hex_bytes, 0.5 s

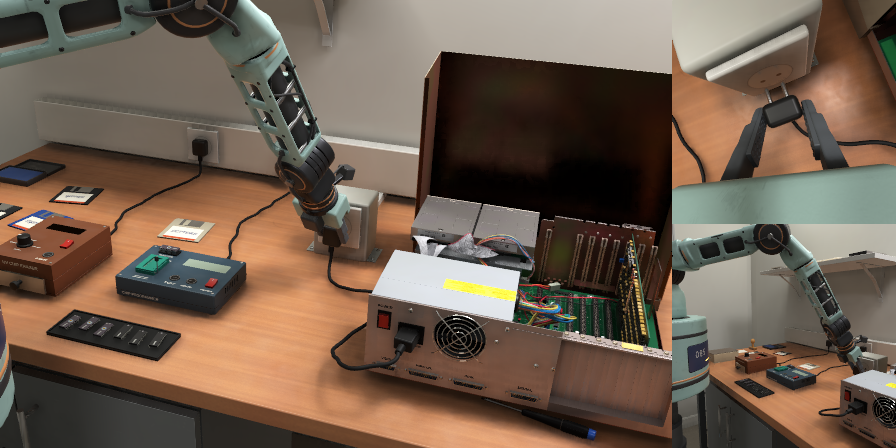R 18 577 1180, 23 82 52, 88 5 -48, 38. Camera 646, 2 42 91, 100 -4 0

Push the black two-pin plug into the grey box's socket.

8CB7CB88C80880881A9F6
